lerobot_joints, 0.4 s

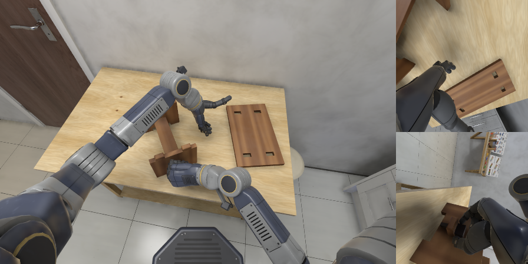R joints -27 -12 -5 107 41 -47 -117, 361 71 75, 74 31 -60, -40 92 -2, 18, tips 15 24 124, 15 69 126, 7 44 67, -10 41 60, -22 40 54. L joints 10 47 -55 71 58 -75 139, 539 -86 136, 15 -92 -36, 5 -36 93, 96, tips 15 36 107, 21 -130 107, 4 -130 108, -13 -131 105, -30 -123 86. Torso joints 641. Base. Head 0 57. Camera 103 0 689, 54 0 -84, 0 -100 0
{"right_j1.pos": -27.2, "right_j2.pos": -12.3, "right_j3.pos": -4.8, "right_j4.pos": 106.5, "right_j5.pos": 41.4, "right_j6.pos": -47.1, "right_j7.pos": -117.4, "right_grip.pos": 18, "right_thumb_x.pos": 14.8, "right_thumb_y.pos": 24.2, "right_thumb_z.pos": 124.5, "right_index_x.pos": 15.2, "right_index_y.pos": 69.4, "right_index_z.pos": 125.8, "right_middle_x.pos": 6.9, "right_middle_y.pos": 44.4, "right_middle_z.pos": 67.3, "right_ring_x.pos": -10.3, "right_ring_y.pos": 41.1, "right_ring_z.pos": 59.7, "right_little_x.pos": -22.0, "right_little_y.pos": 39.9, "right_little_z.pos": 54.2, "left_j1.pos": 10.5, "left_j2.pos": 47.2, "left_j3.pos": -55.1, "left_j4.pos": 71.1, "left_j5.pos": 57.6, "left_j6.pos": -74.9, "left_j7.pos": 139.5, "left_grip.pos": 100, "left_thumb_x.pos": 15.1, "left_thumb_y.pos": 35.8, "left_thumb_z.pos": 106.5, "left_index_x.pos": 21.1, "left_index_y.pos": -129.9, "left_index_z.pos": 106.7, "left_middle_x.pos": 4.1, "left_middle_y.pos": -129.9, "left_middle_z.pos": 107.9, "left_ring_x.pos": -12.5, "left_ring_y.pos": -130.6, "left_ring_z.pos": 104.6, "left_little_x.pos": -30.1, "left_little_y.pos": -123.3, "left_little_z.pos": 85.5, "t1.pos": 640.6, "forward.pos": 0.0, "left.pos": 0.0, "turn_left.pos": 0.0, "pan.pos": -0.1, "tilt.pos": 57.0}

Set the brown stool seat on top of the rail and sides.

{"right_j1.pos": -25.0, "right_j2.pos": -15.2, "right_j3.pos": -2.5, "right_j4.pos": 114.6, "right_j5.pos": 41.2, "right_j6.pos": -54.4, "right_j7.pos": -111.0, "right_grip.pos": 26, "right_thumb_x.pos": 14.8, "right_thumb_y.pos": 19.1, "right_thumb_z.pos": 124.4, "right_index_x.pos": 15.2, "right_index_y.pos": 74.4, "right_index_z.pos": 125.7, "right_middle_x.pos": 5.9, "right_middle_y.pos": 43.3, "right_middle_z.pos": 73.3, "right_ring_x.pos": -10.3, "right_ring_y.pos": 39.8, "right_ring_z.pos": 64.3, "right_little_x.pos": -21.0, "right_little_y.pos": 38.7, "right_little_z.pos": 57.8, "left_j1.pos": -2.6, "left_j2.pos": 53.1, "left_j3.pos": -54.6, "left_j4.pos": 58.2, "left_j5.pos": 59.0, "left_j6.pos": -69.6, "left_j7.pos": 141.8, "left_grip.pos": 100, "left_thumb_x.pos": 15.0, "left_thumb_y.pos": 35.9, "left_thumb_z.pos": 106.9, "left_index_x.pos": 21.2, "left_index_y.pos": -130.0, "left_index_z.pos": 106.7, "left_middle_x.pos": 4.1, "left_middle_y.pos": -130.1, "left_middle_z.pos": 107.8, "left_ring_x.pos": -12.6, "left_ring_y.pos": -130.7, "left_ring_z.pos": 104.5, "left_little_x.pos": -30.7, "left_little_y.pos": -125.1, "left_little_z.pos": 83.5, "t1.pos": 641.2, "forward.pos": 0.0, "left.pos": 0.0, "turn_left.pos": 0.0, "pan.pos": 0.0, "tilt.pos": 57.0}
